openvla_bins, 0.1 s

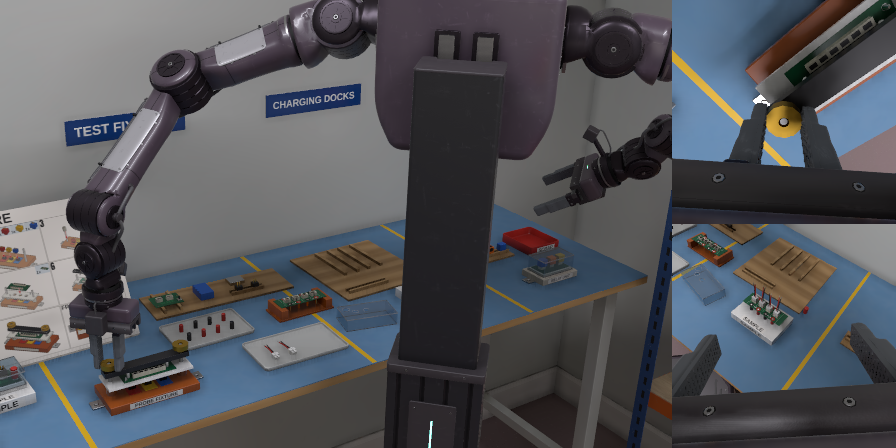R 434 -62 1868, -77 31 55, 33 -55 77, 110. L -402 244 1595, -2 93 38, 98 9 -17, 27. Base. Camera 922, 2 -92 -38

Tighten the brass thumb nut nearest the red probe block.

128 128 128 128 128 128 255 128 128 128 128 140 133 44 128 128 128
